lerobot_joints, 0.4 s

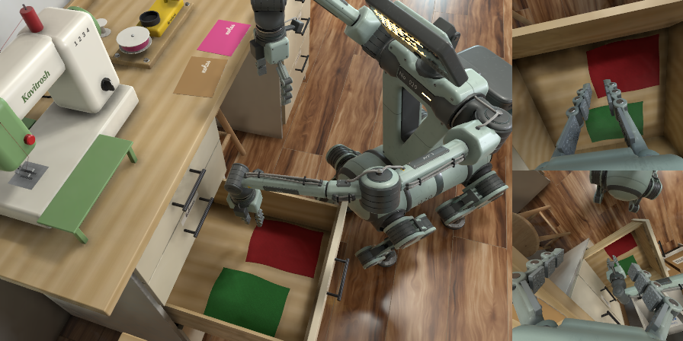R joints 134 30 -99 85 -53 107 -123, 495 -115 851, 0 0 -100, 0 100 0, 116. L joints 96 8 -109 56 112 -82 91, 646 9 499, -12 -4 -99, -72 69 6, 26. Torso joints 13. Camera 843 605 1577, -21 -56 -80, -89 45 -8
{"right_j1.pos": 134.1, "right_j2.pos": 30.4, "right_j3.pos": -99.2, "right_j4.pos": 84.5, "right_j5.pos": -53.1, "right_j6.pos": 106.8, "right_j7.pos": -123.3, "right_grip.pos": 100, "left_j1.pos": 96.1, "left_j2.pos": 7.8, "left_j3.pos": -108.6, "left_j4.pos": 55.8, "left_j5.pos": 111.8, "left_j6.pos": -82.0, "left_j7.pos": 90.9, "left_grip.pos": 22, "t1.pos": 12.7}

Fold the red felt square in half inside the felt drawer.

{"right_j1.pos": 134.1, "right_j2.pos": 30.4, "right_j3.pos": -99.2, "right_j4.pos": 84.6, "right_j5.pos": -53.1, "right_j6.pos": 106.7, "right_j7.pos": -123.3, "right_grip.pos": 100, "left_j1.pos": 89.0, "left_j2.pos": 3.7, "left_j3.pos": -110.4, "left_j4.pos": 48.3, "left_j5.pos": 108.7, "left_j6.pos": -78.3, "left_j7.pos": 88.7, "left_grip.pos": 22, "t1.pos": 12.9}
